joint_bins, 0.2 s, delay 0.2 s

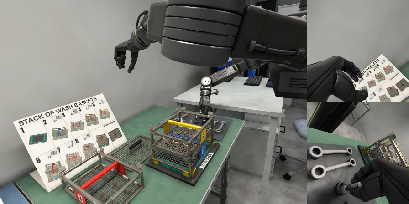R joints 56 54 -83 83 115 -62 -112, 457 -234 70, 18 11 -98, -50 87 0, 6, tips 13 30 104, 20 48 106, 5 48 106, -8 34 53, -17 33 48. L joints 111 71 -99 120 54 -60 60, 560 278 431, 37 0 -93, -93 0 -37, 26, tips 12 -20 105, 20 -59 105, 5 -58 105, -9 -34 56, -18 -33 50. Torso joints 859. Base. Camera 97 729 502, 58 -75 -31, -80 -59 -8

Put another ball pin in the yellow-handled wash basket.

146 137 128 144 133 118 143 0 128 129 127 128 128 128 128 128 128 128 128 127 128 128 127 128 128 128 127 128 128 128 82 128 128 128 128 128 128 128 128 128 128 128 128 128 128 128 128 128 128 128
